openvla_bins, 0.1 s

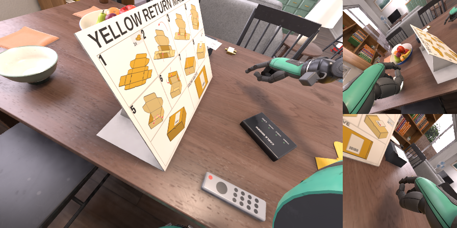R 320 -109 553, -19 41 89, -41 -86 31, 0, tips 32 78 95, 29 110 122, 6 40 64, -10 38 59, -22 37 55. L -245 -92 90, -12 51 85, -25 81 -53, 0, tips 33 -78 95, 29 -110 122, 5 -40 64, -10 -38 58, -22 -38 54. Base. Head -26 33. Camera 1110, 15 -62 -77

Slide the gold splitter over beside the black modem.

126 115 139 130 132 134 0 128 128 128 128 128 128 128 128 128 128 128 128 128 128 128 128 128 128 128 128 128 0 128 128 128 128 128 128 128 128 128 128 128 128 128 128 128 128 128 128 128 128
